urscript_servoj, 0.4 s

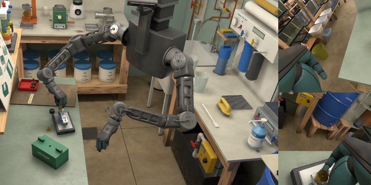R joints 29 58 -45 88 100 -78 -93, 439 -317 107, 0 0 -100, -27 96 0, 15, tips 15 25 124, 15 68 125, 6 43 74, -10 40 66. L joints 30 38 -43 110 18 -82 56, 554 202 188, 1 1 -100, -98 -18 -1, 16, tips 15 -25 124, 15 -69 126, 7 -43 74, -10 -40 66. Torso joints 630. Base. Camera 1422 1078 1342, -66 -52 -54, -68 73 12
servoj([0.5113, 1.0038, -0.7941, 1.5340, 1.7390, -1.3575, -1.6188]) # right
rq_move(215) # right
set_thumb([0.015, 0.025, 0.124]) # right
set_index([0.015, 0.068, 0.125]) # right
set_middle([0.006, 0.043, 0.074]) # right
set_ring([-0.010, 0.040, 0.066]) # right
servoj([0.5198, 0.6715, -0.7484, 1.9124, 0.3090, -1.4295, 0.9695]) # left
rq_move(214) # left
set_thumb([0.015, -0.025, 0.124]) # left
set_index([0.015, -0.069, 0.126]) # left
set_middle([0.007, -0.043, 0.074]) # left
set_ring([-0.010, -0.040, 0.066]) # left
set_torso([0.630])
set_base([0.000, 0.000, 0.0000])

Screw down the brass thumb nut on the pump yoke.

servoj([0.7547, 0.8146, -1.0047, 1.3622, 1.5576, -1.8203, -2.2612]) # right
set_thumb([0.014, 0.026, 0.124]) # right
set_index([0.015, 0.067, 0.125]) # right
set_middle([0.006, 0.044, 0.074]) # right
set_ring([-0.010, 0.040, 0.065]) # right
servoj([0.5177, 0.6719, -0.7488, 1.9113, 0.3084, -1.4264, 0.9701]) # left
set_middle([0.006, -0.043, 0.074]) # left
set_torso([0.632])
